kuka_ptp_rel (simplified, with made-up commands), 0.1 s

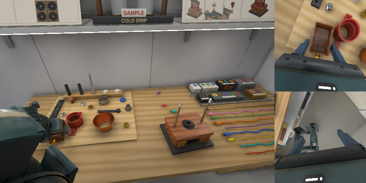R joints -3 116 35 125 -51 97 -134, 290 -299 1080, 0 0 -100, 0 -100 0, 110. L joints 95 135 -119 137 -138 63 67, 190 528 796, 28 37 -89, 80 -61 -1, 74. Torso joints 315. Base. Head 35 35. Camera 102 50 1259, 67 46 -58, 57 -82 0

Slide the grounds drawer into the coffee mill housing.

L: PTP_REL {A1 -0.08, A2 0.06, A3 0.28, A4 0.09, A5 0.22, A6 0.10, A7 -0.10}
